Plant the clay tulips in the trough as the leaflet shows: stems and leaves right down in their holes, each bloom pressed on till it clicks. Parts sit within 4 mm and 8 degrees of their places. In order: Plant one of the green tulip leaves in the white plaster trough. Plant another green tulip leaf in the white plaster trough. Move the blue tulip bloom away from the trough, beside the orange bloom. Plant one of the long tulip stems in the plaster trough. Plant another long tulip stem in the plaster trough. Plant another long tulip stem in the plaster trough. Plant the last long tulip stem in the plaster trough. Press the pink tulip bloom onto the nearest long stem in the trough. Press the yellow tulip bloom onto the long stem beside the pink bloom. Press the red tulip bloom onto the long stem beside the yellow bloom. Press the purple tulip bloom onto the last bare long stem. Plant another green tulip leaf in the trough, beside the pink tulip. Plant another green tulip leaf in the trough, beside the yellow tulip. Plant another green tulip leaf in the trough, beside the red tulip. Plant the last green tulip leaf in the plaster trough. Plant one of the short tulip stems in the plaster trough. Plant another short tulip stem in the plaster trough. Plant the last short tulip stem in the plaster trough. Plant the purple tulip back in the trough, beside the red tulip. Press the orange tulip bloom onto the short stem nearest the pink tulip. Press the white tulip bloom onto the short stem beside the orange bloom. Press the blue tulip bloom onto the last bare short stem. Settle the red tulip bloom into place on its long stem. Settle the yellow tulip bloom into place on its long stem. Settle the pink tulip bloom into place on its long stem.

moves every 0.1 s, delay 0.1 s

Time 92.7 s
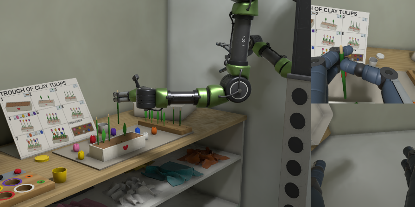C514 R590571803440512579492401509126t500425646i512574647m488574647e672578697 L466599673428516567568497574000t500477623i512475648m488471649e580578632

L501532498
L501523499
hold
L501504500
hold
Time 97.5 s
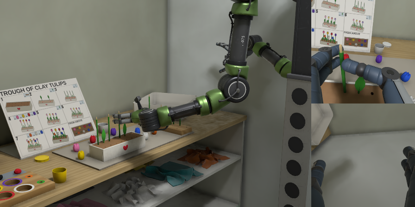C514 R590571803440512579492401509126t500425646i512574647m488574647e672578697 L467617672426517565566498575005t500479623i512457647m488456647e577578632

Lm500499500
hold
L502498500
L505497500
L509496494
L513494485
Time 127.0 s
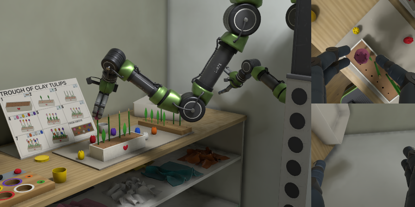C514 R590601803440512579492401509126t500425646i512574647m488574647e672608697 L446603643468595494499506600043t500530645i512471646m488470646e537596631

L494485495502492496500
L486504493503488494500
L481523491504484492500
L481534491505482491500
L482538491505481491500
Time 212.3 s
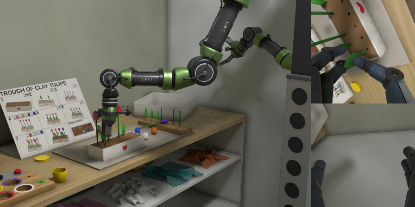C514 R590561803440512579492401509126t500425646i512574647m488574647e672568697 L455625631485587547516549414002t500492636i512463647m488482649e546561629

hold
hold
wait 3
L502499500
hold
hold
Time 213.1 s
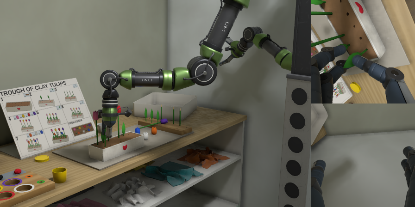C514 R590561803440512579492401509126t500425646i512574647m488574647e672568697 L455625631485587547516549414002t500492636i512463647m488482649e547561629

L500500502497500498500
L499501503494500496500
L498503504493500495500
L498505504494500495500
L500508503496500497500
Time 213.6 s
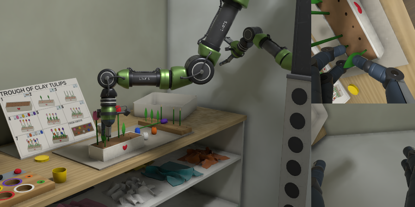C514 R590561803440512579492401509126t500425646i512574647m488574647e672568697 L455627632490591541519542411002t500492636i512463647m488482649e543560630

L500509501
L501509500
L502508499
hold
hold
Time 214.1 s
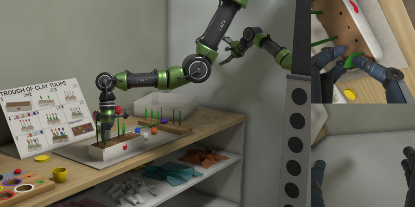C514 R590561803440512579492401509126t500425646i512574647m488574647e672568697 L455631632491592539519540410002t500492636i512463647m488482649e542559630

L501500500
hold
hold
hold
Lt500507505i500499500m500485500
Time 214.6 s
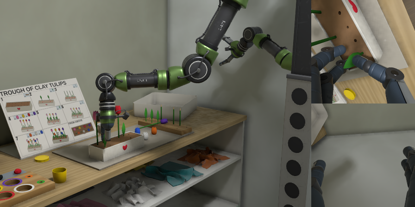C514 R590561803440512579492401509126t500425646i512574647m488574647e672568697 L454631632491592539519540410002t500492636i512463647m488482649e542559630

Lt500511507m500486500
Lt500515508m500486499
Lt500506503m500488499
Lt500499499m500497499
Lt500495497m500501499
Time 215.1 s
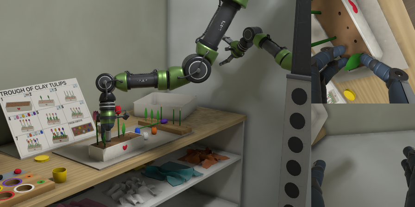C514 R590561803440512579492401509126t500425646i512574647m488574647e672568697 L455631632491592539519540410021t500503643i512463646m488465648e542559630

hold
hold
hold
L501488500503500503500
L503477500505500506500
L511469501507500508500
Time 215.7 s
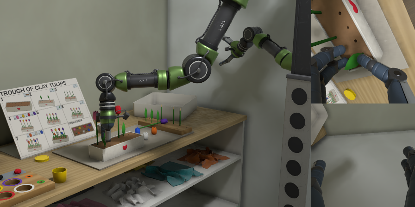C514 R590561803440512579492401509126t500425646i512574647m488574647e672568697 L454629632489591540519542411016t500499641i512463646m488468647e544560630

L522469503507500508500
L539475508
L552483513
L560489521
L559493530500500499500
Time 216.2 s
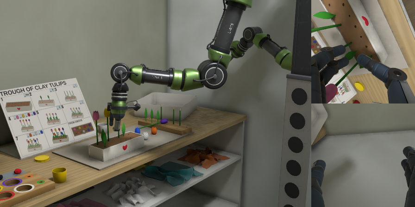C514 R590561803440512579492401509126t500425646i512574647m488574647e672568697 L468619635482587546515549414016t500499641i512463646m488468647e564566631

L551496541
L541499551
L530502559500500499500
L523505563500500498500
L519505564
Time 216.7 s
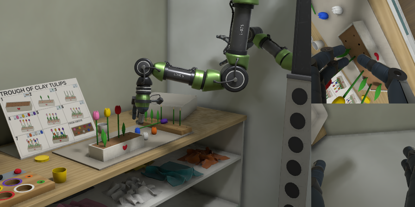C514 R590561803440512579492401509126t500425646i512574647m488574647e672568697 L487618656482587545516548414016t500499641i512463646m488468647e579568633

L519506565
L519505565500500499500
L518505566
L518505566
L518505566501501499500
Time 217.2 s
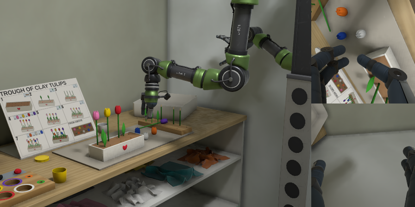C514 R590561803440512579492401509126t500425646i512574647m488574647e672568697 L494620681483588544517547413016t500499641i512463646m488468647e578568635

L518505566
L517505566500500498500
L517505565
L518505565
L518505564
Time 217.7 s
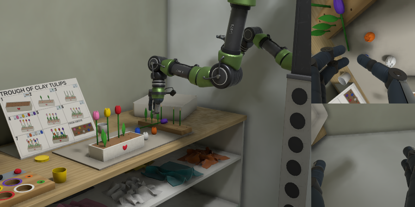C514 R590561803440512579492401509126t500425646i512574647m488574647e672568697 L502623713485589544518546413016t500499641i512463646m488468647e569566646

L517504561500501499500
L514503550
L511502537
L507501521
hold
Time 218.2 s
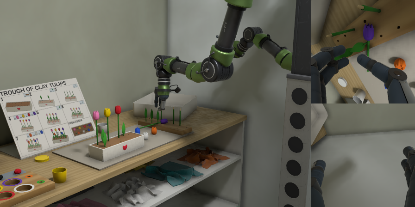C514 R590561803440512579492401509126t500425646i512574647m488574647e672568697 L508625736486589543518545413016t500499641i512463646m488468647e564563658

hold
hold
hold
hold
hold
hold
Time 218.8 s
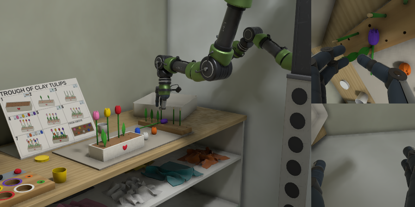C514 R590561803440512579492401509126t500425646i512574647m488574647e672568697 L509625737486589544517546413016t500499641i512463646m488468647e564563658

L499499499
hold
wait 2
L501500499t500492494
hold
hold
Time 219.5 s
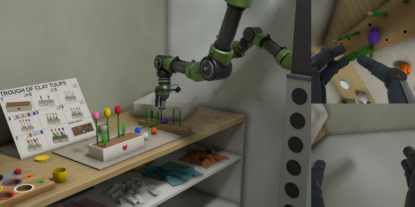C514 R590561803440512579492401509126t500425646i512574647m488574647e672568697 L508625737486589544517546413013t500496638i512463646m488468647e564563658

hold
hold
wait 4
L501507500499500500500
L501514500498499500500
L500520500
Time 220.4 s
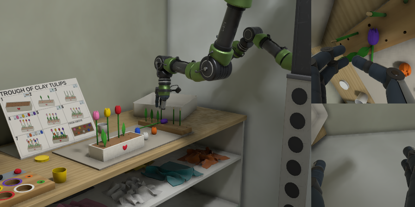C514 R590561803440512579492401509126t500425646i512574647m488574647e672568697 L508627737486589543517545413008t500491635i512463646m488468647e564563658

L500521499
L500520498
L500518498
L500511498
hold
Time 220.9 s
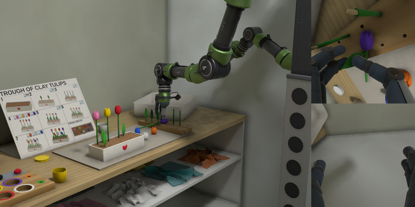C514 R590561803440512579492401509126t500425646i512574647m488574647e672568697 L508635737486590542518544412008t500491635i512463646m488468647e563562660

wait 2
Li500501500m500514500
Lm500515500
Lm500515499
Lm500516498
Lm500517496
